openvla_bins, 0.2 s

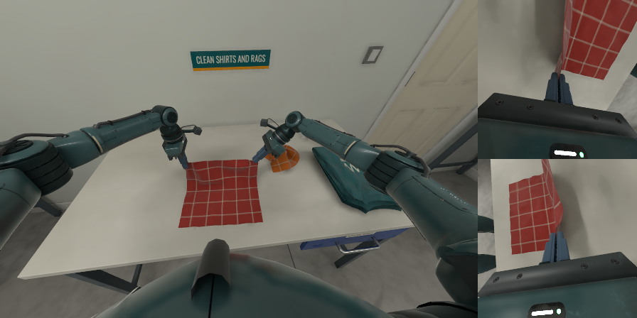R 70 0 655, -64 63 45, -10 -64 76, 2. L -213 23 635, 9 76 65, 10 64 -76, 2. Base. Head -7 43. Camera 1380, 0 -73 -68

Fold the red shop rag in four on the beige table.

128 136 117 144 130 131 0 127 133 119 144 128 131 1 128 128 128 128 128
